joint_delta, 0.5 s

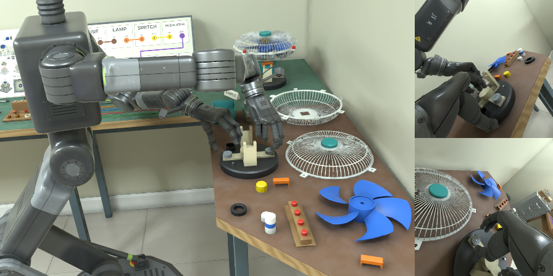R joints 91 16 -109 77 -108 101 -36, 528 -153 71, 0 0 -100, 16 -99 0, 40, tips 15 19 124, 23 75 125, 6 74 125, -10 39 65, -21 39 58. L joints 27 20 -57 112 15 -39 20, 415 -97 62, 34 -42 -84, -53 65 -54, 75, tips 16 5 123, 24 -85 126, 6 -85 126, -10 -40 66, -21 -39 60. Torso joints 314. Camera 110 -1194 688, 19 86 -47, 96 -26 -7

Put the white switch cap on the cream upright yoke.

R598598418546691530679501t500499500i500500500m500500500r500501501l500500501 L496576585668538253583521t500506500i500480499m500479499r500500499l500500500 T503
